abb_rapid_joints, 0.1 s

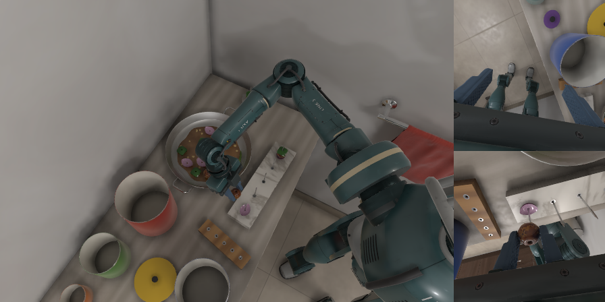R joints 35 90 -47 111 -70 84 -104, 304 -380 150, -23 35 -91, -85 -52 1, 32. L joints 98 9 -82 76 96 -101 69, 480 -11 302, 0 0 -100, 0 -100 0, 110. Torso joints 479. Base. Camera 474 -89 1083, -20 -41 -89, -91 42 1
T_ROB_R: MoveAbsJ [34.9,90.0,-47.2,110.7,-70.5,84.4,-103.6], vmax, fine, tool0;
T_ROB_R: g_MoveTo 31.9;
T_ROB_L: MoveAbsJ [98.1,8.5,-81.7,76.3,95.7,-101.1,69.0], vmax, fine, tool0;
T_ROB_L: g_MoveTo 110.0;
Set_torso [479.5];
Set_base [0.0,0.0,0.0];

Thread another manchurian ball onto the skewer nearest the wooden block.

T_ROB_R: MoveAbsJ [35.0,89.8,-47.1,110.9,-70.1,84.6,-103.7], vmax, fine, tool0;
T_ROB_R: g_MoveTo 30.9;
Set_base [0.0,0.3,0.0];
